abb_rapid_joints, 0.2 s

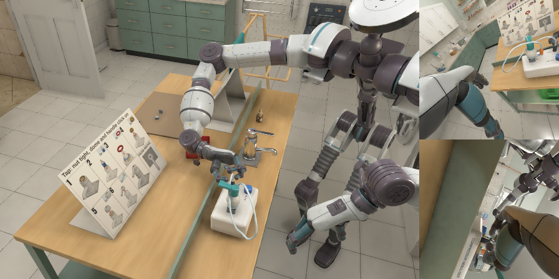R joints 96 62 -98 96 2 60 -17, 664 -158 113, 53 84 -13, -82 55 16, 9, tips 23 38 133, 26 80 135, 9 55 89. L joints 97 57 -61 107 75 -68 13, 753 229 232, 0 0 -100, -83 56 0, 119, tips 22 14 152, 30 -130 154, 6 -130 154. Torso joints 447. Base. Camera 1320 396 985, -55 -56 -62, -72 70 0
T_ROB_R: MoveAbsJ [96.0,62.2,-97.9,95.8,1.9,60.1,-16.6], vmax, fine, tool0;
T_ROB_R: g_MoveTo 8.9;
T_ROB_R: Set_thumb [23.3,37.8,132.8];
T_ROB_R: Set_index [26.5,79.6,134.8];
T_ROB_R: Set_middle [8.6,54.7,89.3];
T_ROB_L: MoveAbsJ [96.6,57.0,-61.0,106.8,75.0,-68.4,12.6], vmax, fine, tool0;
T_ROB_L: g_MoveTo 119.0;
T_ROB_L: Set_thumb [21.5,13.6,151.9];
T_ROB_L: Set_index [29.9,-129.6,153.6];
T_ROB_L: Set_middle [5.8,-130.2,154.5];
Set_torso [446.8];
Set_base [0.0,0.0,0.0];

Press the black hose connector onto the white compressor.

T_ROB_R: MoveAbsJ [98.2,67.6,-99.0,99.2,1.6,62.3,-15.4], vmax, fine, tool0;
T_ROB_R: g_MoveTo 8.2;
T_ROB_R: Set_thumb [23.4,38.0,132.8];
T_ROB_R: Set_index [26.5,79.2,134.9];
T_ROB_R: Set_middle [8.6,54.7,92.3];
T_ROB_L: MoveAbsJ [96.5,57.0,-61.0,106.8,75.0,-68.3,12.6], vmax, fine, tool0;
